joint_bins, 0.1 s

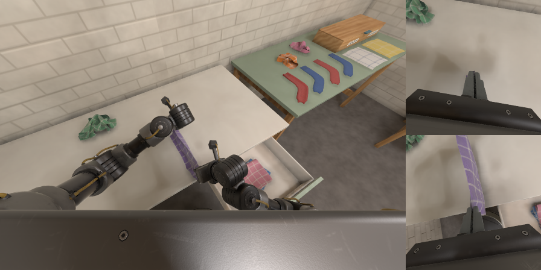R joints 11 11 -67 132 40 -97 6, 333 11 942, 33 42 -85, 49 -84 -22, 2. L joints 35 13 -52 99 -9 -108 82, 573 154 941, 48 38 -79, 50 -86 -10, 2. Torso joints 844. Base. Head 0 57. Camera 120 0 1527, 54 0 -84, 0 -100 0

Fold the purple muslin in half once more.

124 125 138 125 139 124 106 0 130 123 127 118 128 130 127 0 128 128 128 128 128 128
